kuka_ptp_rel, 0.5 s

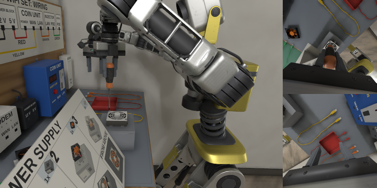R joints 104 54 -91 90 -82 100 -33, 475 -296 233, 0 0 -100, 94 -34 0, 59. L joints 125 2 -102 88 -55 84 18, 366 -62 278, 0 1 -100, -88 -48 0, 29. Torso joints 387. Base. Camera 263 622 447, -4 -94 -34, -100 2 6

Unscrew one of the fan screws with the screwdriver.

R: PTP_REL {A1 -0.08, A2 0.00, A3 -0.03, A4 -0.01, A5 -0.04, A6 -0.09, A7 -0.02}
L: PTP_REL {A1 8.60, A2 -2.69, A3 -10.04, A4 0.00, A5 11.14, A6 -7.44, A7 57.59}
L: GRIP(0.1)
